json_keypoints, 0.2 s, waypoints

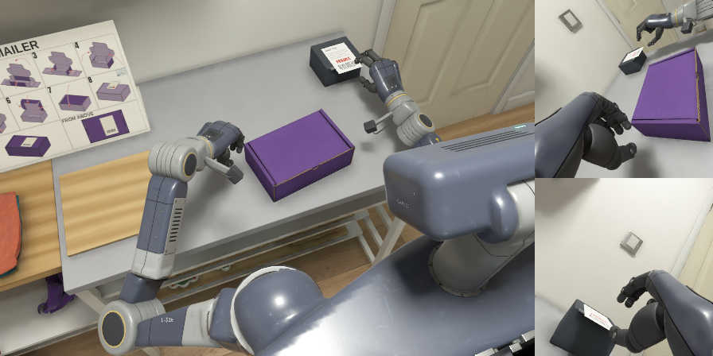R 677 -261 913, 88 4 -48, 48 2 88, 36, tips 15 22 124, 24 72 125, 6 73 125, -10 40 66, -21 39 59. L 507 158 942, 18 -19 -97, -68 69 -26, 20, tips 15 -29 125, 21 -64 125, 4 -65 125, -12 -65 122, -27 -67 109. Base. Camera -72 270 1715, 53 -17 -83, -34 -94 -2
{"right": {"points": [572.0, -265.4, 970.3, 664.0, -261.0, 888.4, 690.6, -260.0, 937.4], "thumb": [15.0, 21.8, 124.2], "index": [23.6, 72.2, 125.1], "middle": [5.9, 72.9, 124.9], "ring": [-9.7, 40.5, 65.8], "little": [-20.9, 39.2, 59.3]}, "left": {"points": [485.0, 180.3, 1057.6, 493.3, 171.9, 936.5, 520.3, 144.2, 946.9], "thumb": [15.1, -29.3, 124.6], "index": [21.2, -64.1, 125.3], "middle": [4.1, -64.8, 125.5], "ring": [-12.4, -65.1, 121.7], "little": [-27.4, -66.6, 108.8]}, "base": [0.0, 0.0, 0.000]}

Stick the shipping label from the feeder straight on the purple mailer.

{"right": {"points": [586.7, -264.0, 946.6, 679.5, -260.4, 865.6, 705.7, -259.3, 914.9], "thumb": [15.0, 21.0, 124.1], "index": [23.6, 72.3, 125.9], "middle": [6.0, 72.4, 124.7], "ring": [-9.7, 40.5, 65.9], "little": [-21.5, 39.2, 59.6]}, "left": {"points": [485.1, 180.4, 1057.4, 493.3, 172.1, 936.3, 520.5, 144.2, 946.8], "thumb": [15.5, -29.8, 124.7], "index": [21.1, -64.7, 126.0], "middle": [4.1, -64.7, 125.9], "ring": [-12.4, -65.8, 121.6], "little": [-27.5, -66.4, 108.8]}, "base": [-0.2, 0.0, 0.000]}
